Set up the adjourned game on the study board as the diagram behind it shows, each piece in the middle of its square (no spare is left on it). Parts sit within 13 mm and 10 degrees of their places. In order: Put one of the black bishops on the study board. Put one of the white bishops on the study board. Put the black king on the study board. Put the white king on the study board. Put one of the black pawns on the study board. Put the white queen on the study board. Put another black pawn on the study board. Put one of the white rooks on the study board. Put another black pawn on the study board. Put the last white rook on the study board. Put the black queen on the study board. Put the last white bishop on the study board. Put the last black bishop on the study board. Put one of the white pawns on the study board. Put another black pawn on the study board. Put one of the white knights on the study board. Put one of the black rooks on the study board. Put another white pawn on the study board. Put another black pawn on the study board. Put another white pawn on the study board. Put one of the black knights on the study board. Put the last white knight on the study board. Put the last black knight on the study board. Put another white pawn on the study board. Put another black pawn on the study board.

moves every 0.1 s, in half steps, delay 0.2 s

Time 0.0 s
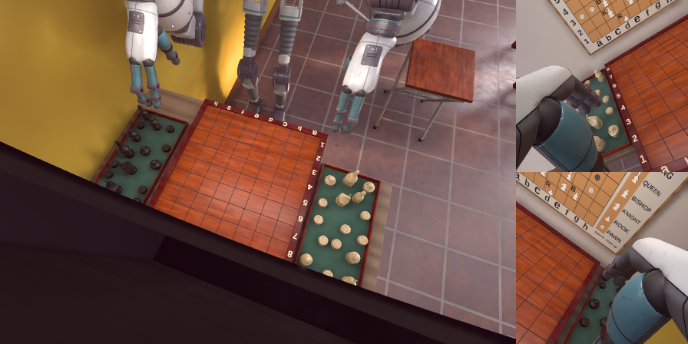C568 R438628368500600500474500403119t521486652i530630654m506630655e435662461 L555635353501600499526500597119t521513652i530370654m506370654e624650445

hold
Li499500500m500502500
Li497500500m500524498
Li494500500m500554482
Li493500499m502567454
Lm503550448
Lm502523462
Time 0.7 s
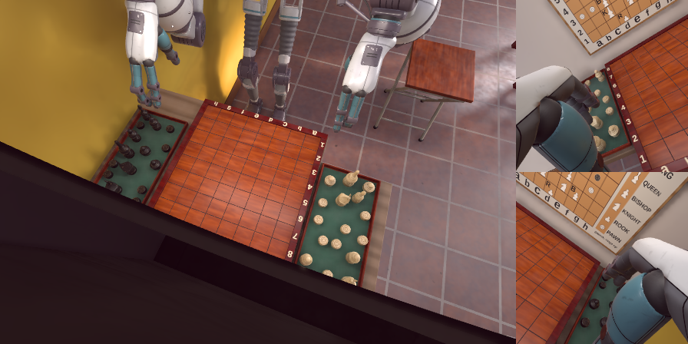C568 R438628368500600500474500403119t521486652i530630654m506630655e434662461 L555635353501600500526500597096t521514652i524372653m506423636e624650445

Lm501506484
Lm500502492
Lm500500494
Ri499500500m500498500
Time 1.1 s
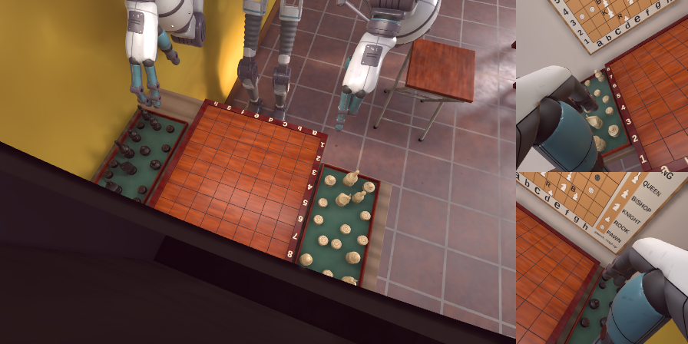C568 R438628368500600500474500403119t521486652i530630654m506630655e434662461 L555635353501600500526500597083t521514652i522375654m508446596e624650445

Ri497500500m500476498
Ri494500500m501446482
Ri493500499m502433454
Rm502450448
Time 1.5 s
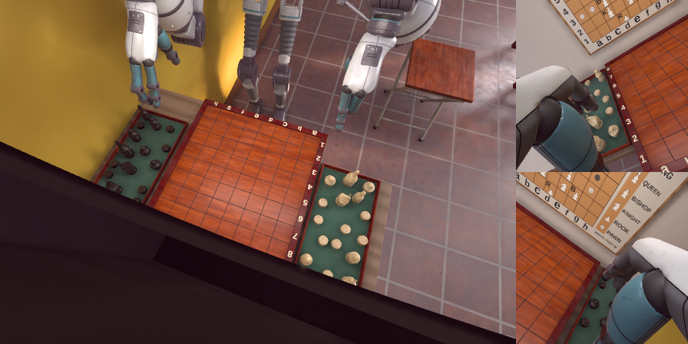C568 R438628368500600500474500403110t521486652i527630653m506604651e434662461 L555635353501600500526500597083t521514652i522375654m508445593e624650445

Rm502477462
Rm501494484
Rm501498492
Ri499499500m500500494 Li499501500
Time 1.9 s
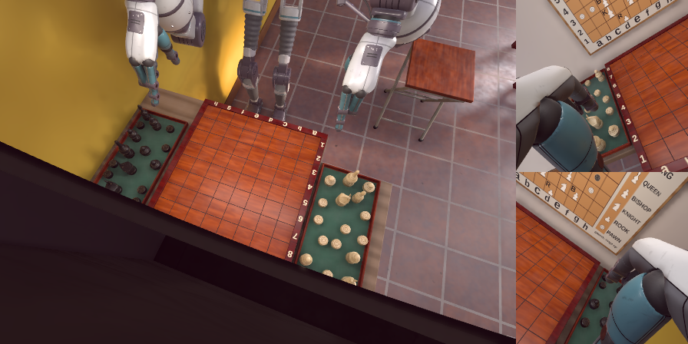C568 R438628368500600500474500403083t521486652i522625654m508555599e434662461 L555635353501600500526500597083t521514652i522375654m508445593e624650445

R504498501498500499500t500503501i499496500 L504502495t500497501i499504500
R508494503492500499500t500507501i499493500e488506510 L510504489t500493501i500507500
R515490506485502501500t500510501i500493499e473510520 L523506479500502500500t500490501i500507499
R521488508478504501500t500511501i500493499e463512531 L530508471t500489501i500507499
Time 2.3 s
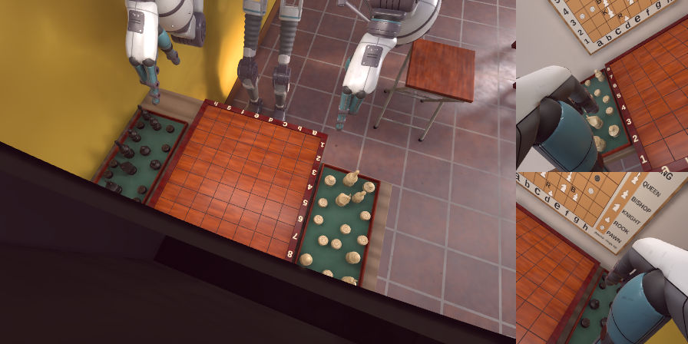C568 R439627368500600498474498403077t522489653i521619656m508555593e434663461 L556636352501600500525500597077t522511653i521381656m508445593e624649445

R529486508475504499500t500510500i500493499e463514538 L540510459500504500500t500490500i500507499
R533484510468504499500t500511500i500492500e460516545 L547512453500504500500t500489500i500508500
R536482511467506498500t500511500i500490500e459518547 L553514447500504500500t500489500i500510500
R500500500500500500500t500511500i500489500 L485498512500500500500t500489500i500511500
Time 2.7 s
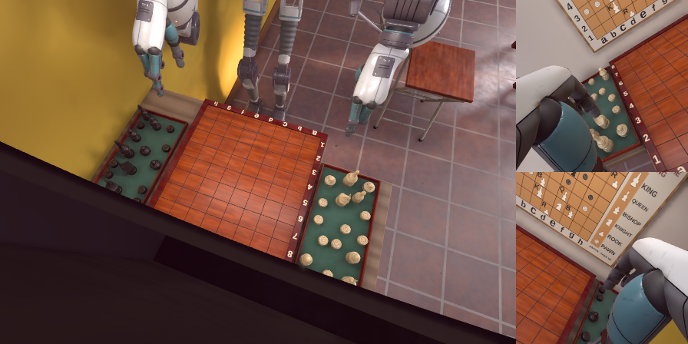C568 R443625369499599485472486405056t522504653i521608655m508555593e428665467 L565638343501600500528500596056t522496653i522392655m508445593e627647445

R500498500t500511500i500489500 Lt500489500i500511500
Rt500510500i501489500 L468492529498498499500t500490500i500511500
Rt500510500i501489500 Lt500490500i501511500
Rt500509500i500495500 L502500501t500491500i500505500
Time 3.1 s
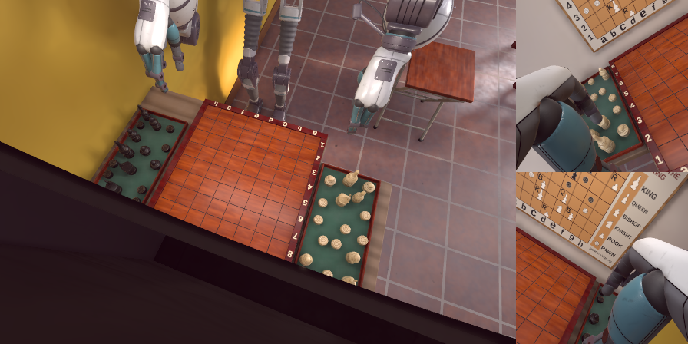C568 R443625369499599485472485405037t522517653i522594655m508555593e428665466 L562637346501600500527500596037t522483653i522405655m508446593e626648445

Rt500509500i500495500 Lt500491500i500505500
Rt500501500i500496500m500500499 Lt500499500i500504500
Rt501510498i502485497m500500497 Lt501490498i502515497m500500497
Rt500501500i500498500m501500500 Lt500499500i500502500m501500500
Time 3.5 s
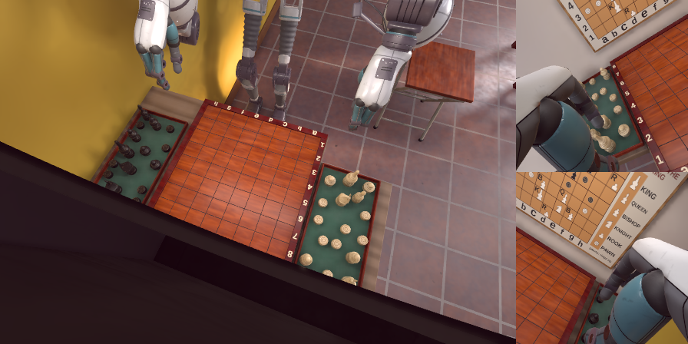C568 R443625369499599485472485405026t522525653i522588655m508554593e428665467 L562637346501600500528500596026t522475653i522412655m508446593e626648445

Rt500504500m500500501 Lt500496500
Rt500506499i500497500m500499500 Lt500494499i500503500m500500499
Rt499500500i500502500m500500501 Lt499500500i500498500m499500500 B501502499
Rt499500500 Lt499500500 B502505498
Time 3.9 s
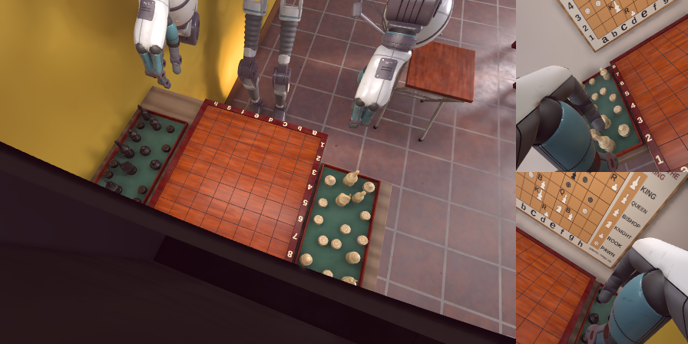C568 R443625369499599485472485405016t522531653i523583654m509554592e428665467 L562637346501600500528500596017t522469653i523417654m509446592e626648445

B503509497
Lm500500501 B503512497
B504514496
B505517494
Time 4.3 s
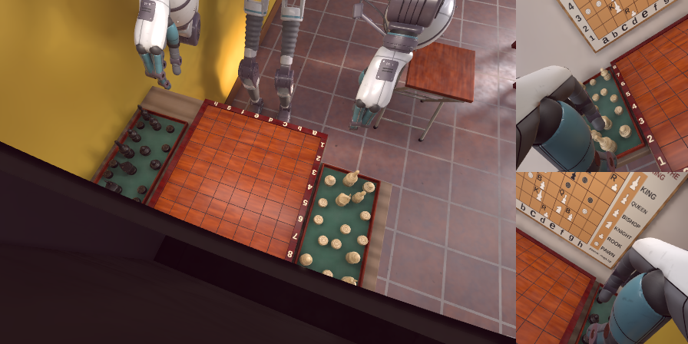C568 R445625367499599485471486405020t521530653i523586654m509554593e430665465 L563637343501600500528500596020t521470653i523414654m508446593e628648443

B506519493
B507522492
B508524492
B508527491
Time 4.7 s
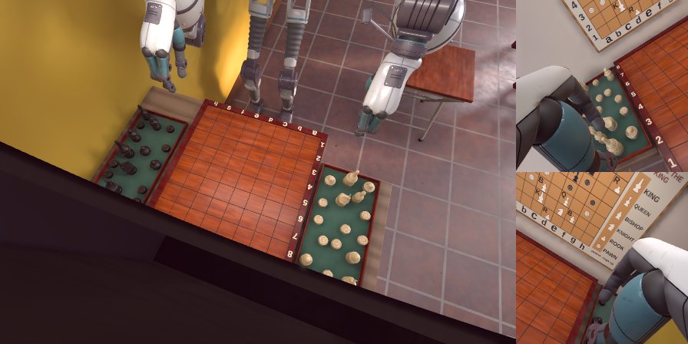C568 R448625365499599485470485406020t521530653i523586654m509554593e436665463 L566637339501600500530500595021t521470653i523413654m508446593e633648436

B509529491
B509531490
B510533489
R501500498 B511535488
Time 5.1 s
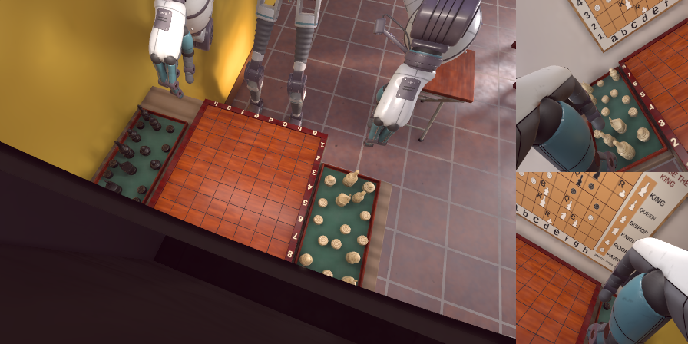C568 R455625359499599485467485407020t521530653i523586654m509554593e444665458 L572637330501600500533500595021t521470653i523413654m508446593e641648427

B512537488
B512538487
B512539487
B513540486
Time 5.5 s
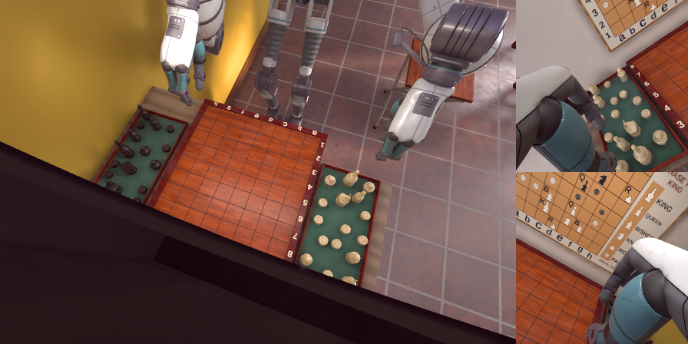C568 R462625352498599485464486408020t521530653i523586654m509554593e454665452 L578637319501600500536500593021t521470653i523413654m508446593e650648414

B513542486
B513542486
B513543486
B514543486
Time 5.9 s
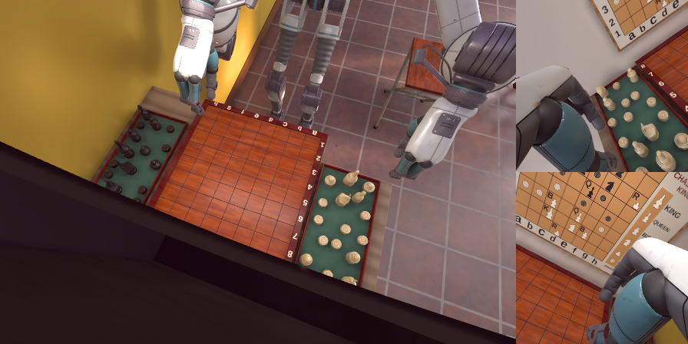C568 R470625345497599485460485410020t521530653i523586654m509554593e466665445 L585637307501600500540500592021t521470653i523413654m508446593e660648399

B514543485
B514543485
B513543485
B513542486
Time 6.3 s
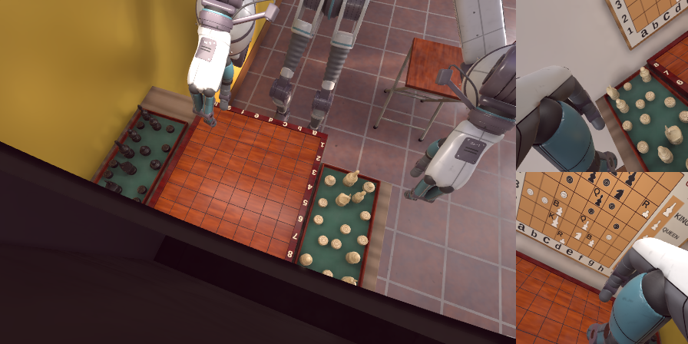C568 R478625337497599485456485411020t521530653i523586654m509554593e478665437 L590637294501600500543500590021t521470653i523413654m508446593e670648383

B513541486
B513541487
B512540487
B512539487
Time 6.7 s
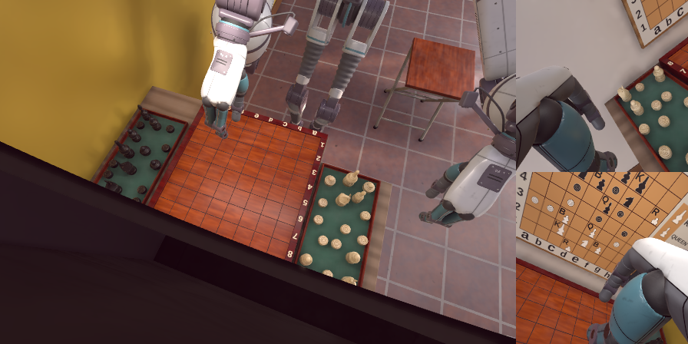C568 R485625329496599485453485413020t521530653i523586654m509554593e489665429 L596637282501600500547500588021t521470653i523413654m508446593e679648368

B512537487
B511536488
B510534489
B510532489
